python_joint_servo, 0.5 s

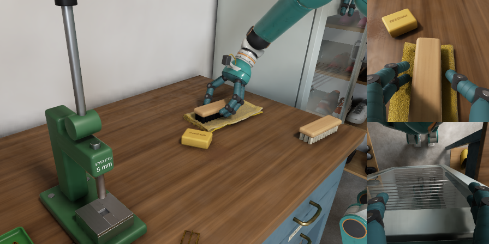R joints 169 43 -99 101 -33 81 171, 302 39 1163, 0 0 -100, 0 100 0, 126, tips 0 -75 146, 12 74 147, -12 74 147. L joints -21 134 16 107 -101 69 38, 441 556 920, 8 63 -77, 99 -12 1, 58, tips 0 38 146, 12 -37 147, -12 -37 147. Torso joints 421. Camera -63 1201 1293, 62 -63 -46, -70 -71 3
right.servo_j([2.946, 0.752, -1.729, 1.769, -0.580, 1.421, 2.984])
right.gripper.move(0.126)
right.move_thumb(0.000, -0.075, 0.146)
right.move_index(0.012, 0.074, 0.147)
right.move_middle(-0.012, 0.074, 0.147)
left.servo_j([-0.370, 2.338, 0.279, 1.867, -1.765, 1.197, 0.665])
left.gripper.move(0.058)
left.move_thumb(0.000, 0.038, 0.146)
left.move_index(0.012, -0.037, 0.147)
left.move_middle(-0.012, -0.037, 0.147)
torso.move(0.421)

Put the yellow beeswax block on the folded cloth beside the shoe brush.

right.servo_j([2.948, 0.752, -1.728, 1.767, -0.579, 1.424, 2.984])
left.servo_j([0.036, 1.954, 0.250, 1.779, -1.732, 1.493, 0.419])
left.gripper.move(0.094)
left.move_thumb(0.000, 0.056, 0.146)
left.move_index(0.012, -0.055, 0.147)
left.move_middle(-0.012, -0.055, 0.147)
